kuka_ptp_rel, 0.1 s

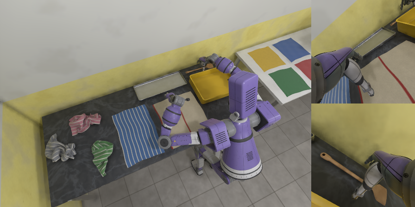R joints 122 19 -90 42 -108 55 -152, 771 -162 43, 0 0 -100, 100 1 0, 72, tips 15 -12 123, 15 105 124, 6 44 74, -10 40 66. L joints 70 67 -8 130 67 -98 40, 461 301 139, 0 0 -100, -100 0 0, 96, tips 15 12 123, 21 -106 124, 4 -106 125, -12 -107 122. Torso joints 308. Base. Camera -110 668 1308, 45 -18 -87, -37 -93 0

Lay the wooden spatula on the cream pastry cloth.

R: PTP_REL {A1 -0.05, A2 0.07, A3 0.00, A4 0.01, A5 0.01, A6 -0.06, A7 -0.06}
R: GRIP(49.3)
R: SET_thumb({thumb_x 0.0, thumb_y 3.9, thumb_z -1.2})
R: SET_index({index_x 0.0, index_y -4.4, index_z -2.6})
